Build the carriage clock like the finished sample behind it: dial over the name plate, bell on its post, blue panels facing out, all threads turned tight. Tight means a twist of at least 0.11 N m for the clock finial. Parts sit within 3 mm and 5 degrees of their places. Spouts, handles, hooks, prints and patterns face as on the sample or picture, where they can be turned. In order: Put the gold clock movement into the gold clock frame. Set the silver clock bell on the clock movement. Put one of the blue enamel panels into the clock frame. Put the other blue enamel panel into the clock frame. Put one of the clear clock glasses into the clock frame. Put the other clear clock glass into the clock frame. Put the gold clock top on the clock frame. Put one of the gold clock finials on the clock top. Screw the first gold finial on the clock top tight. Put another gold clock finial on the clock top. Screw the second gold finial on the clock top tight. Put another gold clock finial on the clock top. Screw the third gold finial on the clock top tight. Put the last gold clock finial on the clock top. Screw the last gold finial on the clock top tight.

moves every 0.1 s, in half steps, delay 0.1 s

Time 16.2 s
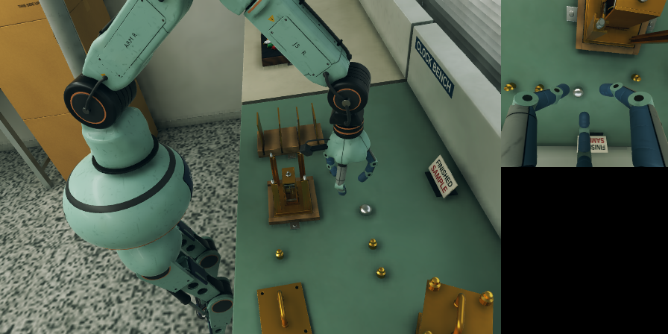C543 R534668399499600503546498589053t500466646i530517647m470517647e476547411

R537552493496514498500
R520536495499508498500
R508522498
R500512500
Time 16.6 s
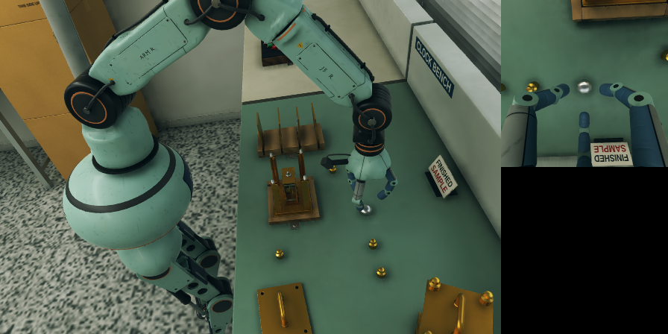C543 R541678397499600501554500584053t500466646i530517647m470517647e481556410

R498506501
hold
hold
hold
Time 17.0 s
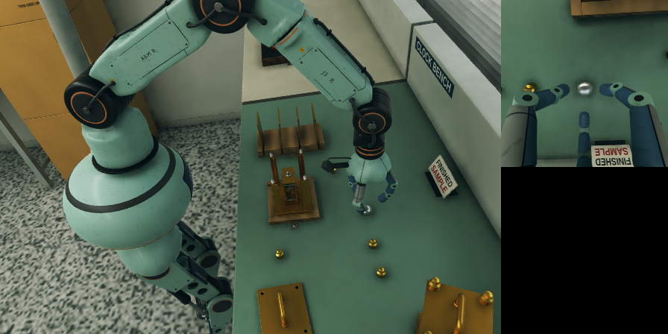C543 R541679397500600501554500584053t500466646i530517647m470517647e481556410

hold
R501516502t500502499i497498499m503499499
R502532503497500499500t500509498i489494497m511494497
R501540502t500503499i495498499m505498499
R501536502t500509498i488493496m512493496
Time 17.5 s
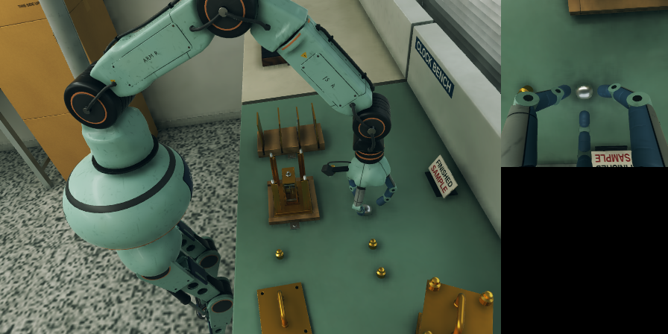C543 R541685398500600499554501584039t500471645i523514645m476514645e483559410

R500528500t500496502i505503502m496503502
R500514500m495503502
R500506500
Rm495503502
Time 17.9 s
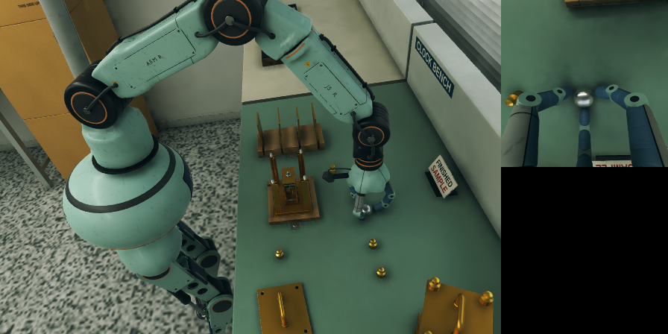C543 R541688398500600499554500584043t500469646i525514646m475515646e484562410

Ri505503501m496502501
Rt500497500m495502501
Ri505503501
Ri505503502m495502502
Rt500498501i505503502m495502502
Ri505503502m495503502
Rt500504500i499499501m501499501
Rt500506500i497498501m503498501
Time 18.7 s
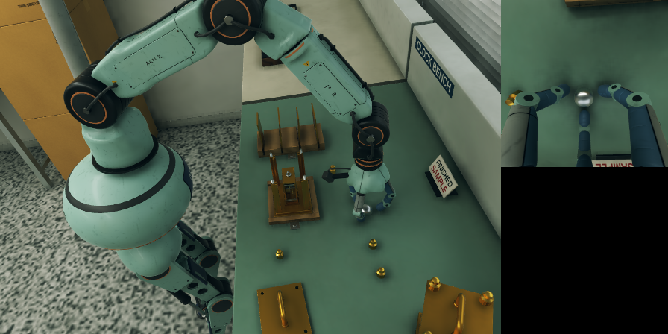C543 R541688398501600499554500584048t500467647i527516646m473516646e484562410

Rm504498500
Rt500506500i496498500m505498500
Rt500506500i495498500m505497500
Rt500506500i495498500m505497500
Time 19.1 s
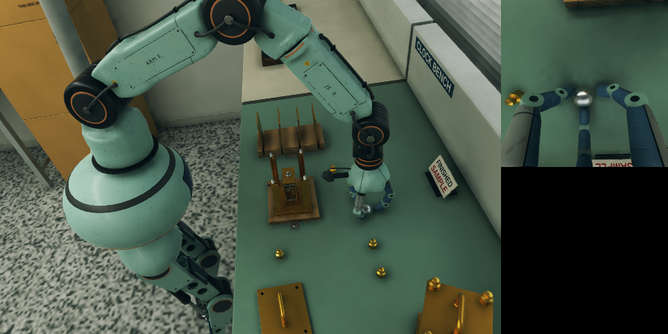C543 R541688398500600500554500584039t500475647i525514647m476514647e484562410

Rt500506500i495498500m505497500
Rt500506500i495498500m505497500
Rt500506500i495497500m505497500
Rt500506500m505497500
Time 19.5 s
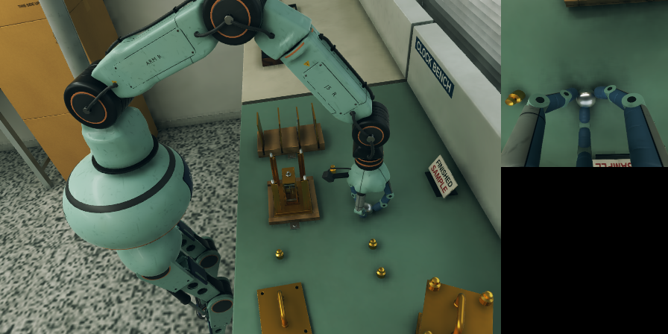C543 R542688398501600499554500584028t500481647i521513647m480512647e484562410

Rt500503499i497498499m503498499
Rt500507496i492495496m508495495
Rt500510494i487492493m513491492
Rt500511494i486491493m514491492
R499504498i487492494m514492494
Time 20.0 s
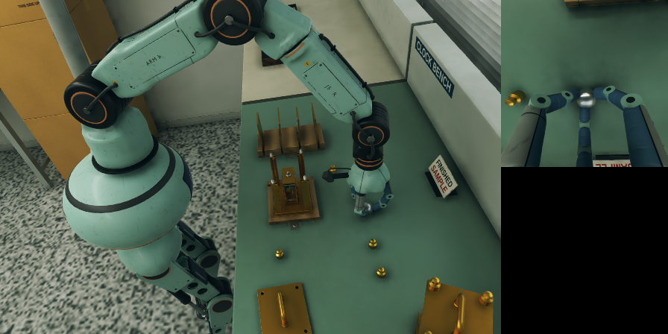C543 R541688398500600499554500584026t500482646i520512646m481511646e484562410

R500492500
R498474501
R494446501500502500500
R488424502500504500500
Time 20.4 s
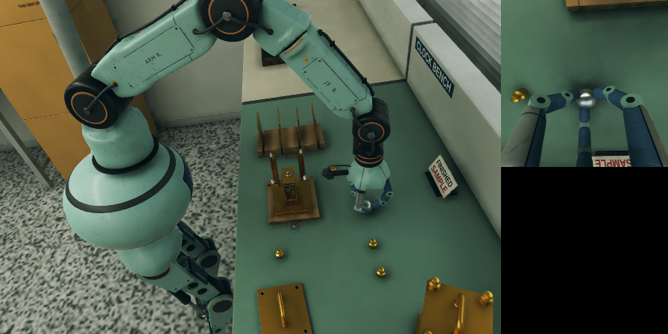C543 R541682398500600499555500584026t500482646i520512646m482511646e482557411

R474410508500508500500
R461406513501512502500
R446412519501518502500
R433420524501522502500
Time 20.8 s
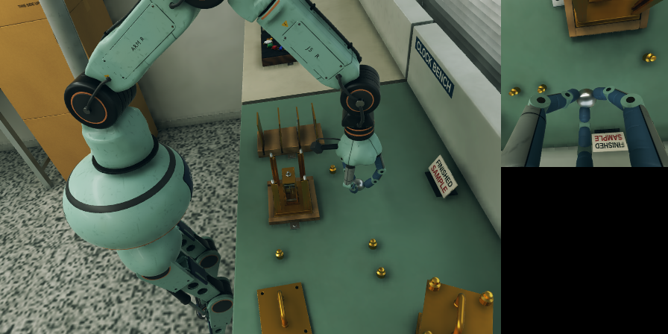C543 R533663401500600500562500578026t500482646i520512646m482511646e471540413

R421430527501524502500
R413442529501526502500
R408456532501530502500
R404468534499530503500
